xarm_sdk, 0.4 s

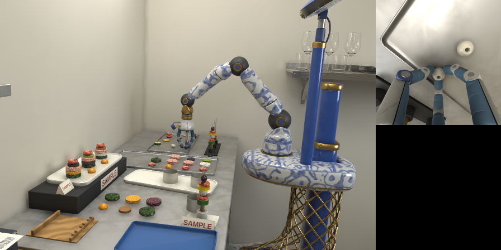R 540 -43 19, 0 0 -100, 31 -95 0, 20, tips 0 -17 147, 16 9 146, -16 9 146. Base. Camera 233 1734 498, 16 -97 -20, -98 -17 4
arm.set_servo_cartesian([539.7, -42.8, 19.5, -179.9, 0.0, 18.1])
arm.set_gripper_position(121)
arm.move_thumb(0.0, -17.1, 146.6)
arm.move_index(16.3, 9.4, 146.3)
arm.move_middle(-15.9, 9.3, 146.3)
base.move(0.0, 0.0, 0.0)

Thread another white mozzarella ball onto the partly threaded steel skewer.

arm.set_servo_cartesian([536.5, -43.9, 72.3, -179.9, 0.0, 18.1])
arm.set_gripper_position(31)
arm.move_thumb(0.0, -11.4, 143.8)
arm.move_index(8.9, 5.0, 142.6)
arm.move_middle(-9.8, 5.2, 143.2)
base.move(0.1, 0.0, 0.0)
